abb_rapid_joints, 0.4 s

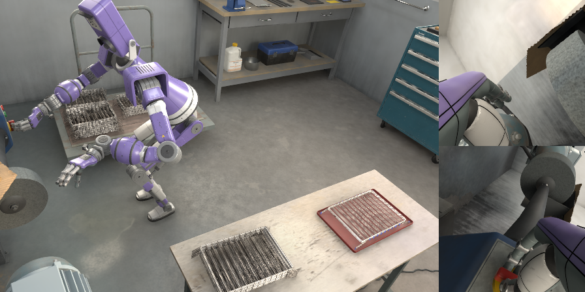R joints 57 50 -40 97 -12 -1 -24, 647 -213 674, 98 -12 -17, 12 99 -4, 9, tips 15 34 124, 21 58 125, 4 58 125, -13 58 122. L joints 35 58 -24 129 -36 -80 89, 522 376 735, 60 42 -68, -55 -41 -73, 96, tips 15 12 123, 21 -106 124, 4 -106 125, -13 -107 122. Torso joints 218. Base. Camera 625 1489 1738, -47 -64 -60, -84 53 10
T_ROB_R: MoveAbsJ [57.1,49.9,-40.4,97.1,-11.9,-0.7,-23.6], vmax, fine, tool0;
T_ROB_R: g_MoveTo 9.0;
T_ROB_R: Set_thumb [15.3,34.1,124.3];
T_ROB_R: Set_index [21.4,57.8,125.3];
T_ROB_R: Set_middle [3.7,58.3,125.5];
T_ROB_R: Set_ring [-12.6,57.6,122.1];
T_ROB_L: MoveAbsJ [34.6,57.7,-24.3,128.8,-36.0,-80.3,89.1], vmax, fine, tool0;
T_ROB_L: g_MoveTo 96.0;
T_ROB_L: Set_thumb [15.0,12.0,123.1];
T_ROB_L: Set_index [21.1,-105.7,124.2];
T_ROB_L: Set_middle [4.0,-106.2,125.3];
T_ROB_L: Set_ring [-12.5,-106.9,121.5];
Set_torso [218.5];
Set_base [0.0,0.0,0.0];

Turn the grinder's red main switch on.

T_ROB_R: MoveAbsJ [50.6,43.4,-29.8,92.1,-5.6,11.6,-18.2], vmax, fine, tool0;
T_ROB_R: g_MoveTo 0.0;
T_ROB_R: Set_thumb [20.2,71.0,104.9];
T_ROB_R: Set_index [20.0,36.0,116.2];
T_ROB_R: Set_middle [4.2,46.1,119.5];
T_ROB_R: Set_ring [-11.5,51.6,118.9];
T_ROB_L: MoveAbsJ [34.6,57.7,-24.3,128.8,-36.0,-80.4,89.0], vmax, fine, tool0;
